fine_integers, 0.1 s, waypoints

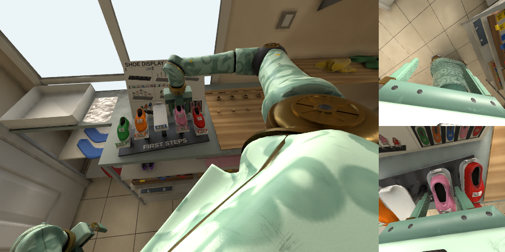R 448 -392 959, 1 -1 -100, -63 -78 0, 60. L 377 166 768, 0 0 -100, 0 -100 0, 110. Base. Head -50 49. Camera 104 -60 1409, 42 -50 -76, -76 -65 0
44799,-39218,95852,29567,-10476,123,6004,37652,16622,76806,31416,-2,21,11000,0,0,0,-8660,8575

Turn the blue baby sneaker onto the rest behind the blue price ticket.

44709,-39202,99937,29644,-10366,4,6004,37701,16633,76787,31415,0,-6,11000,-7,-11,-1,-8626,8583
